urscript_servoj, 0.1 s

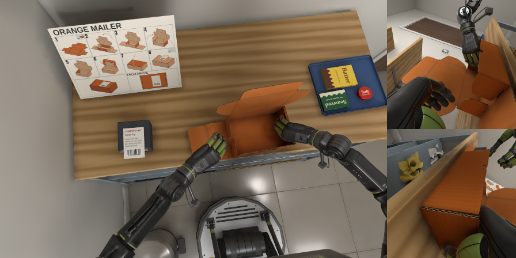R joints 29 43 -39 108 -123 44 112, 532 -141 29, 73 0 -68, 0 100 0, 4, tips 18 41 123, 20 59 124, 5 60 124, -12 60 121, -27 62 109. L joints 40 71 -61 121 94 -6 -61, 467 160 109, 67 -30 -68, -14 85 -50, 54, tips 15 -13 124, 21 -82 125, 4 -82 125, -13 -82 121, -28 -84 109. Torso joints 437. Base. Camera 309 257 1026, 24 -4 -97, -13 -99 1
servoj([0.5005, 0.7455, -0.6819, 1.8771, -2.1491, 0.7725, 1.9622]) # right
rq_move(245) # right
set_thumb([0.018, 0.041, 0.123]) # right
set_index([0.020, 0.059, 0.124]) # right
set_middle([0.005, 0.060, 0.124]) # right
set_ring([-0.012, 0.060, 0.121]) # right
set_little([-0.027, 0.062, 0.109]) # right
servoj([0.6942, 1.2402, -1.0616, 2.1137, 1.6444, -0.1061, -1.0594]) # left
rq_move(111) # left
set_thumb([0.015, -0.013, 0.124]) # left
set_index([0.021, -0.082, 0.125]) # left
set_middle([0.004, -0.082, 0.125]) # left
set_ring([-0.013, -0.082, 0.121]) # left
set_little([-0.028, -0.084, 0.109]) # left
set_torso([0.437])
set_base([0.000, 0.000, 0.0000])

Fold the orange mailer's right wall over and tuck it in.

servoj([0.4995, 0.7469, -0.6806, 1.8783, -2.1463, 0.7704, 1.9620]) # right
rq_move(255) # right
set_thumb([0.020, 0.074, 0.103]) # right
set_index([0.020, 0.042, 0.117]) # right
set_middle([0.005, 0.051, 0.120]) # right
set_ring([-0.012, 0.058, 0.120]) # right
servoj([0.5062, 1.2226, -0.8587, 2.0861, 2.0078, -0.1572, -1.3998]) # left
set_ring([-0.013, -0.081, 0.121]) # left
set_base([0.000, 0.000, 0.0001])
